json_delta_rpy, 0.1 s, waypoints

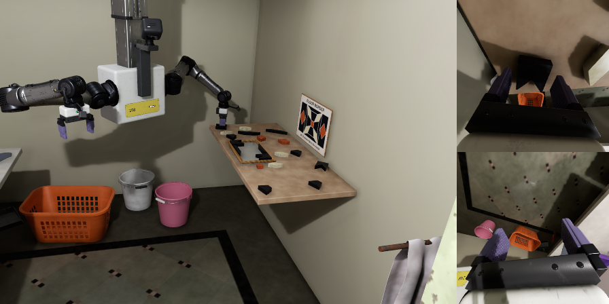R 378 -492 1131, 0 0 -100, 0 -100 0, 94. L 71 634 864, 0 0 -100, 65 -76 0, 71. Base. Camera 1683 -1077 1636, -62 68 -39, 72 69 6

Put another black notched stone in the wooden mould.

{"left": {"position": {"x": -0.6, "y": -1.3, "z": -4.0}, "rotation": {"roll": 0.1, "pitch": 0.1, "yaw": 0.6}}, "base": {"forward": 0.4, "left": -0.2, "turn_left": 0.0}}
